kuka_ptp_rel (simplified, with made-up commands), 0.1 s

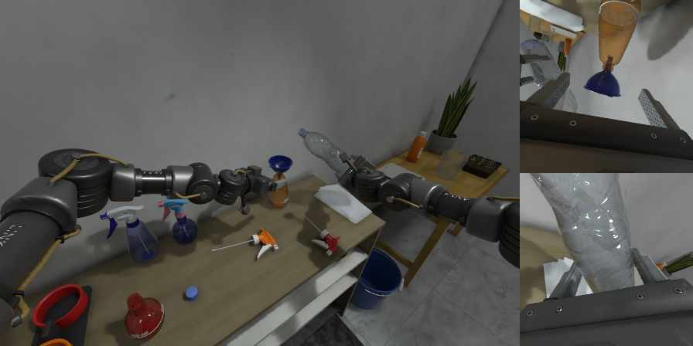R joints 83 29 -102 69 -4 -36 -132, 848 -242 195, 96 4 -29, 26 -57 78, 77. L joints 90 22 -112 83 -4 -29 -75, 760 41 191, 81 -46 -37, 50 87 0, 110. Torso joints 673. Camera 132 7 630, 83 8 -56, 10 -100 0

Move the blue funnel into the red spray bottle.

R: PTP_REL {A1 0.17, A2 -0.05, A3 0.17, A4 -0.14, A5 -0.36, A6 0.13, A7 0.11}
R: GRIP(70.8)
L: PTP_REL {A1 1.82, A2 -3.27, A3 1.06, A4 -5.89, A5 -6.40, A6 5.68, A7 2.12}
SET_torso({t1 2.4})
